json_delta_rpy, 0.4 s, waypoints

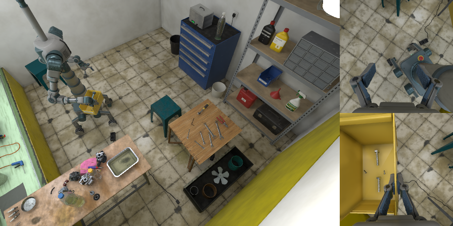R 209 -330 707, 17 43 -89, 90 -44 -4, 2. L 185 123 714, 40 -28 -87, -59 -80 -1, 96. Base. Camera 603 -1647 2302, 16 52 -84, 96 -30 0

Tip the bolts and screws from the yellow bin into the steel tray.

{"right": {"position": {"x": 0.8, "y": -0.5, "z": 0.4}, "rotation": {"roll": 0.2, "pitch": 0.2, "yaw": -0.1}, "grip": 0.01}, "left": {"position": {"x": 1.0, "y": -0.5, "z": -0.2}, "rotation": {"roll": 0.0, "pitch": 0.2, "yaw": 0.0}}, "base": {"forward": -88.3, "left": -0.9, "turn_left": -1.1}}
